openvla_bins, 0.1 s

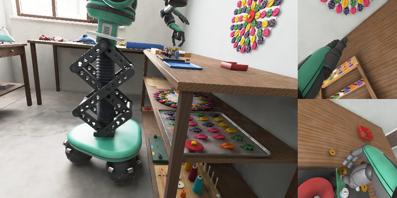R 193 -374 1210, -9 94 32, 89 22 -40, 22, tips 15 29 124, 24 65 125, 6 65 125, -10 41 63, -22 40 56. L 222 -610 1453, -9 94 32, -99 -6 -10, 29, tips 56 -104 74, 27 -143 97, 5 -153 102, -18 -145 97, -39 -121 88. Base. Camera 916, 9 -95 -31

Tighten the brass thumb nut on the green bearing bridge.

128 128 128 128 128 128 80 128 128 128 128 128 128 128 128 128 128 127 129 129 128 128 128 128 128 128 128 128 79 128 128 128 128 128 128 128 128 128 128 128 128 128 128 128 128 128 128
